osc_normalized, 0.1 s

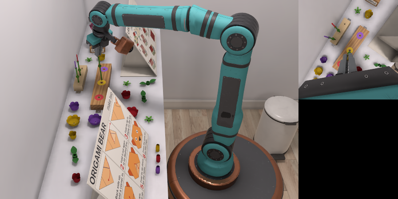R 648 -191 210, 21 -17 -96, -61 -79 0, 4. Base. Camera 297 1019 1048, 7 -74 -67, -100 -10 0

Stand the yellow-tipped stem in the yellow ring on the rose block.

[0.000, -0.001, -0.039, 0.002, -0.004, 0.007, 0.89, 0.000, 0.000, 0.000]
